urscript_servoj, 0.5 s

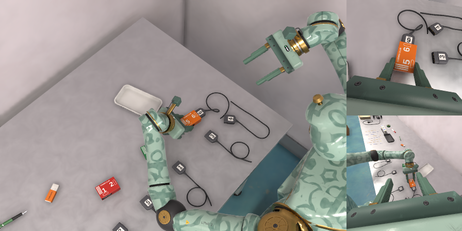R joints 110 36 -38 123 -117 99 -18, 454 -47 350, 39 74 -54, 92 -30 26, 60. L joints 79 27 -52 80 -117 102 -88, 598 71 16, -12 -64 -75, -98 18 1, 45. Torso joints 157. Camera 196 564 1215, 33 -35 -87, -73 -68 0
servoj([1.9134, 0.6208, -0.6682, 2.1552, -2.0403, 1.7309, -0.3217]) # right
rq_move(117) # right
servoj([1.3769, 0.4786, -0.9138, 1.3996, -2.0398, 1.7736, -1.5440]) # left
rq_move(152) # left
set_torso([0.157])

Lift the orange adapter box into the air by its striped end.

servoj([1.9120, 0.6201, -0.6693, 2.1570, -2.0419, 1.7299, -0.3196]) # right
servoj([1.4573, 0.5195, -0.8584, 1.5175, -2.0419, 1.8700, -1.4145]) # left
rq_move(175) # left
